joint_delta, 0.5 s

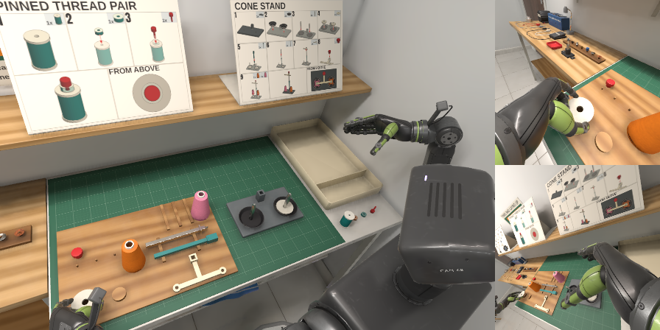R joints 26 51 37 126 98 -93 72, 357 -283 1183, 16 89 -42, 98 -18 0, 96, tips 15 -12 123, 21 106 124, 4 106 125, -13 107 122, -28 104 102. L joints -17 44 29 109 40 -53 66, 449 502 855, 55 -37 -75, -55 -83 0, 37, tips 15 -10 124, 15 -81 125, 7 -44 63, -10 -41 57, -21 -41 52. Torso joints 380. Base. Camera 43 415 1681, 53 -48 -70, -56 -81 14

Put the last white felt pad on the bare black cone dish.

R499499501501499500499500t500500500i500500500m500500500r500500500l500500500 L487520494649521418541486t501484499i501515498m500500499r499500500l500499499 B500500500
